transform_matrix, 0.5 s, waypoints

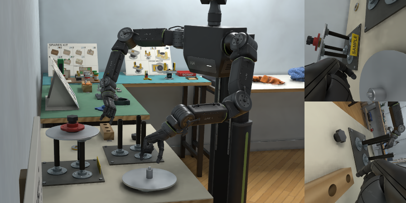R 470 -310 81, 47 0 -88, 0 100 0, 54, tips 12 -6 104, 13 85 105, 5 36 62, -9 34 55, -18 33 50. L 644 289 93, 41 22 -88, -48 88 -1, 36, tips 12 -6 104, 13 -73 106, 5 -36 62, -8 -34 55, -18 -33 50. Base. Camera 1575 1510 649, -59 -78 -21, -80 60 2
right matrix: -0.884 0.002 0.467 0.470 0.004 1.000 0.003 -0.310 -0.467 0.004 -0.884 0.081; gripper: 0.054; thumb: 0.012 -0.006 0.104; index: 0.013 0.085 0.105; middle: 0.005 0.036 0.062; ring: -0.009 0.034 0.055; little: -0.018 0.033 0.050
left matrix: -0.772 -0.483 0.413 0.644 -0.429 0.875 0.222 0.289 -0.468 -0.006 -0.884 0.093; gripper: 0.036; thumb: 0.012 -0.006 0.104; index: 0.013 -0.073 0.106; middle: 0.005 -0.036 0.062; ring: -0.008 -0.034 0.055; little: -0.018 -0.033 0.050
base: 0.000 0.000 0.000

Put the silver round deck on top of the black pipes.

right matrix: -0.884 0.002 0.467 0.470 0.004 1.000 0.003 -0.310 -0.467 0.005 -0.884 0.081; index: 0.013 0.084 0.105; ring: -0.009 0.034 0.056
left matrix: -0.763 -0.498 0.411 0.650 -0.441 0.867 0.232 0.299 -0.472 -0.004 -0.882 0.080; gripper: 0.035; thumb: 0.012 -0.007 0.105; index: 0.012 -0.072 0.106; middle: 0.005 -0.036 0.061; little: -0.017 -0.033 0.049
